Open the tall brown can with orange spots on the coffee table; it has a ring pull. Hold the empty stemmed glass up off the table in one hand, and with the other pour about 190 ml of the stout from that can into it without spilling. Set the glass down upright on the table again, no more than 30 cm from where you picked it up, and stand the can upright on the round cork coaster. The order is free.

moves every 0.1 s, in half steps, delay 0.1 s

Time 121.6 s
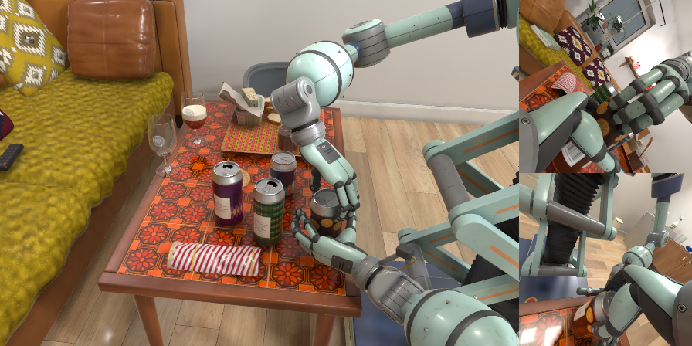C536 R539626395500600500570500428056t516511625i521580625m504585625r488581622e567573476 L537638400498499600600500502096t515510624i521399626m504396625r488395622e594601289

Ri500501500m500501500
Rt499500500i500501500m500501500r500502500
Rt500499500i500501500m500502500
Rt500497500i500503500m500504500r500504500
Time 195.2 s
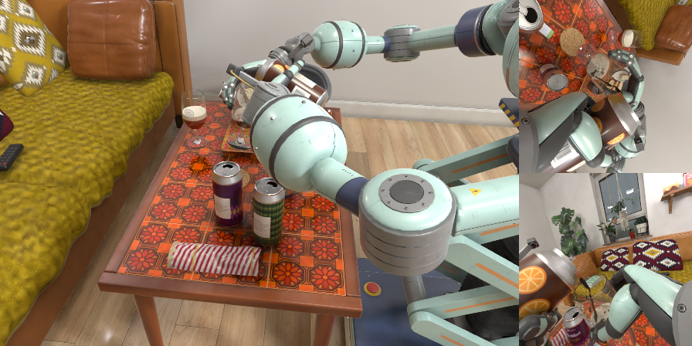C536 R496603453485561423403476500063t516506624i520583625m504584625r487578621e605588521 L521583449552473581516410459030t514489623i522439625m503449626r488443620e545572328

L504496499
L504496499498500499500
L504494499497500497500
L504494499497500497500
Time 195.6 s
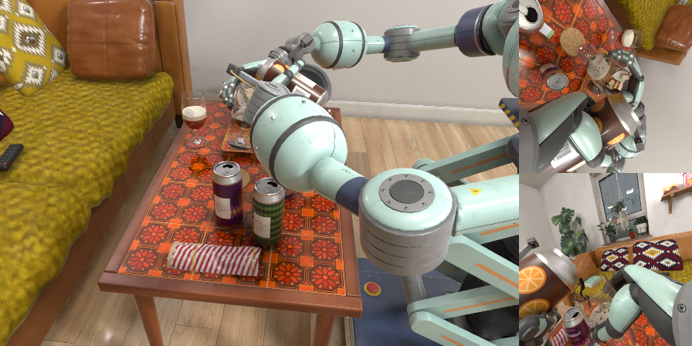C536 R496603453485561423403476500063t516506624i520583625m504584625r487578621e605588521 L522583449551473581515410460030t514489623i522439625m503449626r488443620e545572328

L503496499497500497500
L503496499497500497500
L504494501497500497500e503518516
L504494501497500497500e503518516
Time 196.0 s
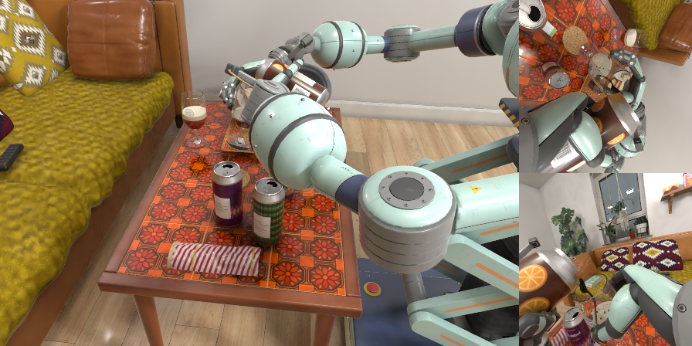C536 R496603453485561423403476500063t515506624i520583625m504584625r487578621e605588521 L521582449551473582513409461030t514489623i522439625m503449626r488443620e545572328

L504496499497500497500e502510513
L503492499499500497500e500502513
L504494499497500497500e499502515
L502494501497500497500e499500516
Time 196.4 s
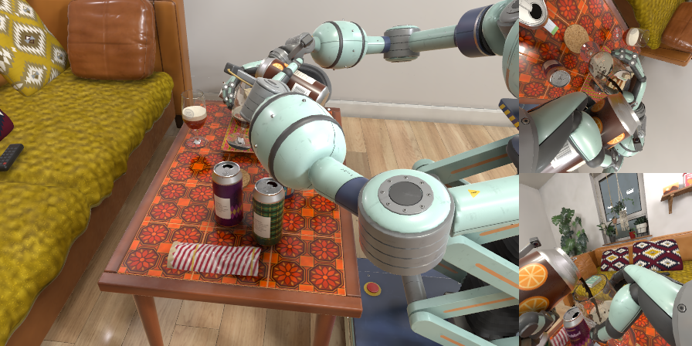C536 R496603453485561423403476500063t515506624i520583625m504584625r487578621e605588521 L521582449550472582510408463030t514489623i522439625m503449626r488443620e545573329

L504494501497500497500e499498515
L504496499e499502515
Le499504515
L503498499500500500500
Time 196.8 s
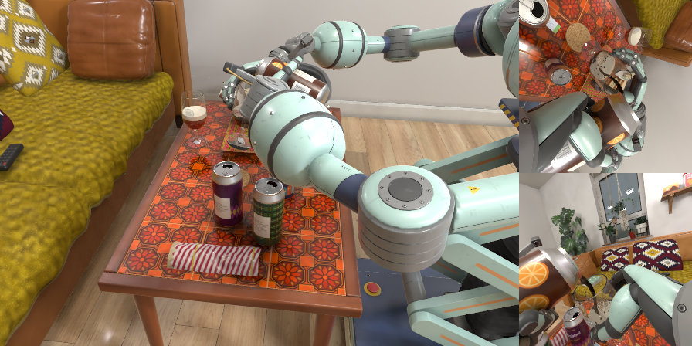C536 R496603453485561423403476500063t515506624i520583625m504584625r487578621e605588521 L521582450549472582509407464030t514489623i522439625m503449626r488443620e545572329

hold
hold
L504496499
hold
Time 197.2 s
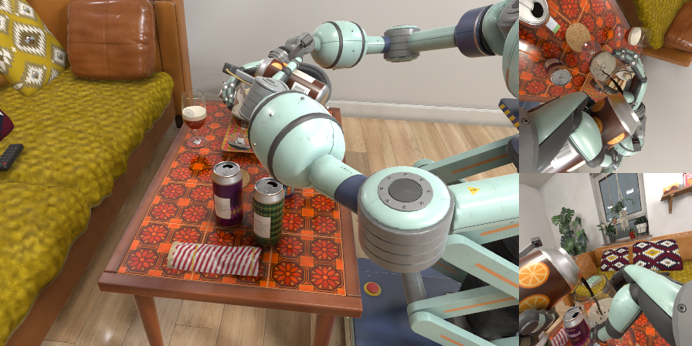C536 R496603453485561423403476500063t515506624i520583625m504584625r487578621e605588521 L521582449549472582509407463030t514489623i522439625m503449626r488443620e545572329

hold
hold
hold
L504494499499500497500
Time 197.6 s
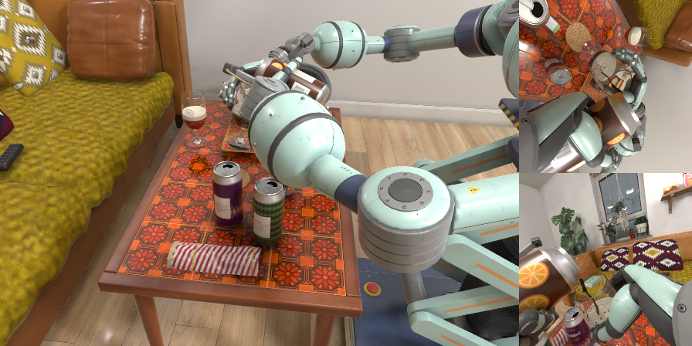C536 R496603453485561423403476500063t515506624i520583625m504584625r487578621e605588521 L521582449549472582509407463030t514489623i522439625m503449626r488443620e545572329

L504494499497500497500
L503494499495500496500
L502496501496500494500
L502494501498500495500
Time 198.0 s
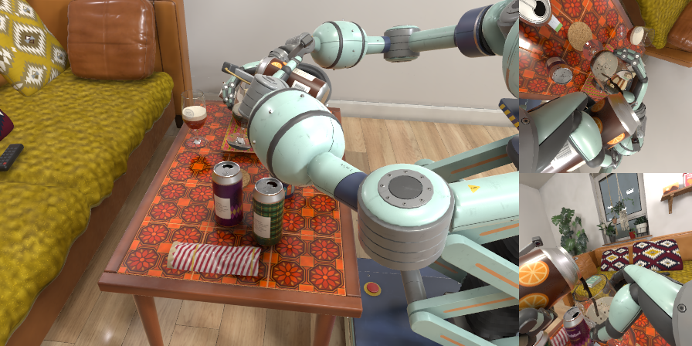C536 R496603453485561423403476500063t515506624i520583625m504584625r487578621e605588521 L521581449549472583506407465030t514489623i522439625m503449626r488443620e545572329

L504494499497500497500
L504494499
L504496499498500499500
hold
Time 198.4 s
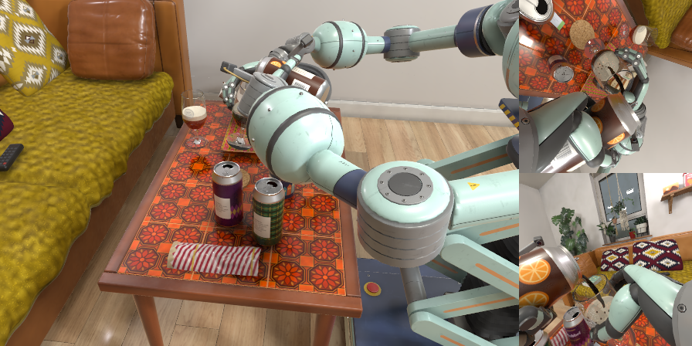C536 R496603453485561423403476500063t515506624i520583625m504584625r487578621e605588521 L521581450548472583504406466030t514489623i522439625m503449626r488443620e545571330

hold
hold
hold
hold
